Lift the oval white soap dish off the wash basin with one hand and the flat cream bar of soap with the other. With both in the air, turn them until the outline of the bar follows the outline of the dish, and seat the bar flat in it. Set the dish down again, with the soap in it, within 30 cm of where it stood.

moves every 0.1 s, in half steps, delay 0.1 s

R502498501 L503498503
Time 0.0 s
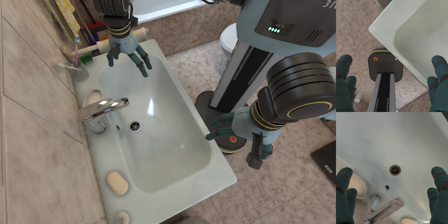C564 R467615353500600500594500466112t519434631i519566631m481566631r481434631e482579426 L544601282500600500406500534112t519566631i519434631m481434631r481566631e618562289

hold
hold
hold
L503500500
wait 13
R504502501500502500500t500501500i500499500m500499500r500501500 Lt500499500i500501500m500501500r500499500
R503514503502514491500t500509500i500491500m500491500r500509500e500510497 Lt500488500i500512500m500512500r500488500
R500530506503526484500t500504501i500494502m500494502r500506502e501516496
R499544507505536475500t500503500i500497500m500497500r500503500 Lt500489500i500511500m500511500r500489500
R499550507505542473500t500504499i500497499m500497499r500503499 Lt500489500i500511500m500511500r500489500
R499552507505544473500t500503499i500498499m500498499r500502499 Lt500489497i500511499m500511499r500489499
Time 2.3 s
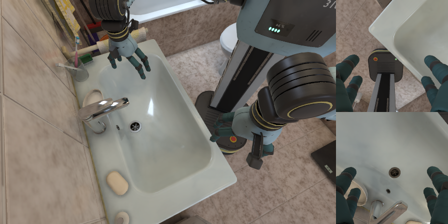C564 R467618354507600501589494456104t519439632i519560632m481560632r481440632e482581425 L544601282500600500406500534093t519554631i519445631m481445631r481555631e618562289

R499552507505544473500t500504499i500497499m500497499r500503499 Lt500489493i500511495m500511495r500489495
R498552509505544473500t500503501i500497501m500497501r500503501 Lt500490489i500511488m500511488r500489488
R498550509506542471500t500508502i500489502m500489502r500511502 Lt500494491i500506491m500506491r500494491
R496550507506544474500t500500501i500499500m500499500r500501500 Lt500497494i500505492m500505492r500495492
R498550509506544474500t500498499 Lt500498499i500504500m500504500r500496500
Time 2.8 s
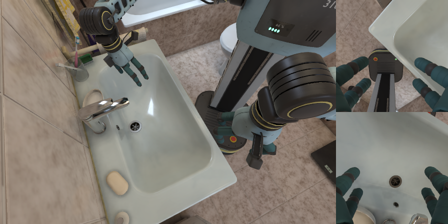C564 R467629355527596500570480431092t519446632i519555632m481555632r481445632e483582425 L544601282500600500406500534060t519538621i519461623m481461623r481539623e618562289

R499552507505544473500e501514496 Lt500501500i500501499m500501499r500499499
R501550508505544473500e502520494 Lt500500499i500501498m500501498r500499498
R502548504503542471500 L503498503t500500499
R503546503503542471500 Li500500498m500500498r500500498
R507542501503542471500
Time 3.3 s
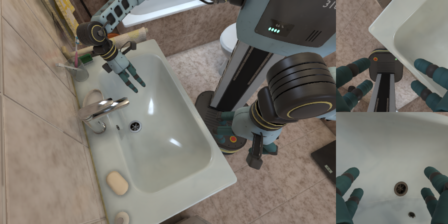C564 R466639356544589493541473413095t519444631i519555631m481555631r481445631e483585425 L544601282500600500406500534057t519537619i519464620m481464620r481536620e618562289

R511538499502542470500
R514534496502542470500
R515530495499542470500
R518528491498542469500
R520524488496540471500
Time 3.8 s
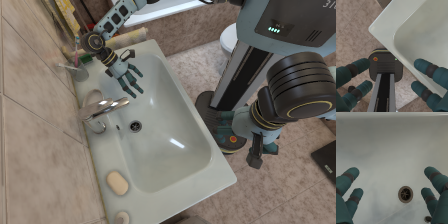C564 R468647355558579479509469405095t519444631i519555631m481555631r481445631e484588424 L544601282500600500406500534057t519537619i519463619m481463619r481537619e618562289

R524520484495540469500
R527516481495540469500
R528512479493540468500e524528512
R532510478492540469500e525526516
R536504476490538468500
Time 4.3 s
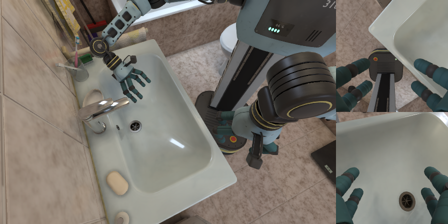C564 R473651351565564460476468409095t519444631i519555631m481555631r481445631e488594426 L544601282500600500406500534057t519537619i519463619m481463619r481537619e618562289

R539502473489538470500
R542498470488538468500
R544494467488540468500
R547490464486540470500
R549488461485538469500
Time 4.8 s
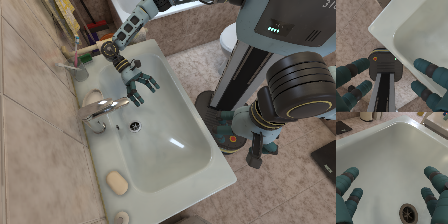C564 R480651345564547439446470421095t519444631i519555631m481555631r481445631e495600430 L544601282500600500406500534057t519537619i519463619m481463619r481537619e618562289

R551486459483538470500
R549484458483538470500
R545484457485540471500
R542482454486540473500e569538511 L507502501497498500500
R537484453487540476500 L526514501486494504500
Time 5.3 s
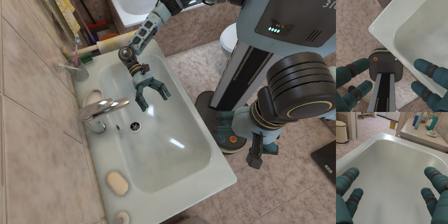C564 R489649336552528419422476442095t519444631i519555631m481555631r481445631e507607435 L544601282500600500406500534057t519537619i519463619m481463619r481537619e618562289

R532484451488542477500 L550530500474486506500
R526486448490542478500 L568540500464482509500
R521486447490542478500 L577546502460480510500
R514488446491544479500e545522496 L578548504458480509500
R510488445494544479500e532516496 L578550501458480509500
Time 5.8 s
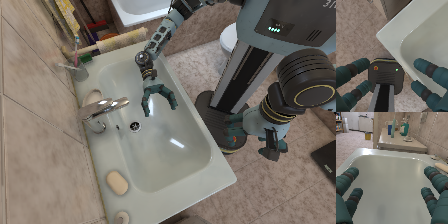C564 R494646325531514406406487467095t519444631i519555631m481555631r481445631e520613436 L552607282497598483403502526057t519537619i519463619m481463619r481537619e629564284

R503490444497544482500e517510496 L577550500457480508500
R497490442499546483500e508510491 L576550494457482508500
R491492440502546486500e499512486 L576548491455484509500
R487492439503548487500e493516478 L574548487455488509500
R482494438506548487500 L571548482455490506500
